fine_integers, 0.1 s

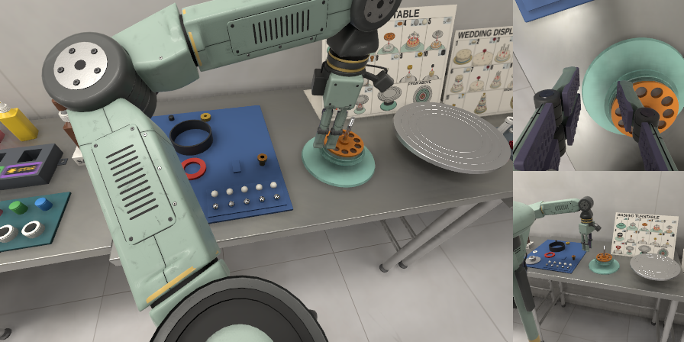R 589 -225 148, 1 0 -100, 96 -28 1, 34. Base. Head -10 50. Camera 232 -13 486, 63 -11 -77, -17 -99 0
58853,-22504,14761,25070,18859,116,3401,0,0,0,-1732,8741

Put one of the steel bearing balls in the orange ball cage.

56489,-18029,12161,24448,19764,25,3404,-3,-16,0,-1725,8722
